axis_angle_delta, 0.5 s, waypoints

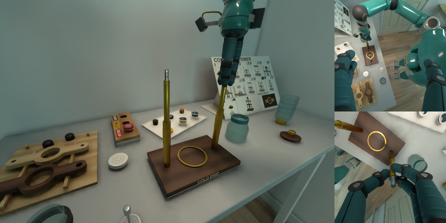R 500 -200 991, 0 0 -100, 81 -58 0, 0, tips 0 -9 145, 12 10 146, -12 4 145. L 380 85 1381, -16 -67 -72, -98 5 17, 126, tips 0 75 145, 12 -74 147, -12 -74 147. Base. Head -9 24. Camera 199 -14 1052, 90 -14 -41, -15 -99 0

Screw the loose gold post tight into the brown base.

right position: 0.4 0.3 0.1; rotation: 0.00 0.00 -1.00 62.2; thumb: 0.0 0.3 -0.1; index: 0.0 -0.3 -0.1; middle: 0.0 0.1 0.0
left position: 0.0 0.1 0.0
base: 0.0 0.0 0.0
